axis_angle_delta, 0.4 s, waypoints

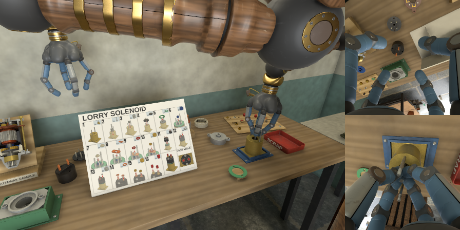R 408 -29 117, -1 16 -99, -68 -72 -11, 2, tips 0 -10 180, 11 0 179, 0 12 180, -11 0 179. L 641 696 337, 0 0 -100, 33 -94 0, 83, tips 0 52 179, 51 0 179, 0 -51 179, -51 0 179. Base. Camera -191 553 569, 86 -28 -43, -32 -95 -3

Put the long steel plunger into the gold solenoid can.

right position: 0.0 0.0 0.0; gripper: 0.9; thumb: 0.0 -0.3 -0.1; index: 0.3 0.0 -0.1; middle: 0.0 0.3 -0.1; ring: -0.4 0.0 0.0
left position: 0.0 0.0 0.0; rotation: 0.57 -0.30 -0.77 0.4; gripper: 8.4; thumb: 0.0 0.0 0.0; index: 0.1 0.0 0.0; middle: 0.0 0.0 0.0; ring: -0.1 0.0 0.0
base: 0.0 0.0 0.0
